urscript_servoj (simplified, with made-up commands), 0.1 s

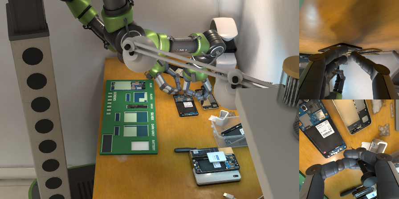R joints -12 5 71 18 -100 40, 443 -130 67, 15 -10 -98, 87 -46 18, 0, tips 0 4 125, 12 -1 128, -12 4 128. L joints -32 -12 59 -131 -27 26, 406 12 27, 48 -67 -57, 84 54 7, 4, tips 0 11 146, 12 -10 147, -12 -10 147. Torso joints 792. Base. Camera -116 -1398 1054, 23 78 -58, 96 -28 0
right: servoj([-0.2043, 0.0955, 1.2471, 0.3150, -1.7517, 0.6967])
right: rq_move(255)
right: set_thumb([0.000, 0.004, 0.125])
right: set_index([0.012, -0.001, 0.128])
right: set_middle([-0.012, 0.004, 0.128])
left: servoj([-0.5539, -0.2049, 1.0312, -2.2869, -0.4651, 0.4502])
left: rq_move(247)
left: set_thumb([0.000, 0.011, 0.146])
left: set_index([0.012, -0.010, 0.147])
left: set_middle([-0.012, -0.010, 0.147])
set_torso([0.792])
set_base([0.000, 0.000, 0.0000])

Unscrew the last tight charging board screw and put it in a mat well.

right: servoj([-0.1751, 0.0649, 1.2857, 0.4789, -1.5534, 1.1842])
right: set_thumb([0.000, 0.018, 0.112])
right: set_index([0.012, -0.015, 0.119])
right: set_middle([-0.012, -0.007, 0.121])
left: servoj([-0.5558, -0.2023, 1.0237, -2.2885, -0.4681, 0.4519])
left: rq_move(245)
left: set_thumb([0.000, 0.012, 0.146])
left: set_index([0.012, -0.012, 0.148])
left: set_middle([-0.012, -0.010, 0.146])
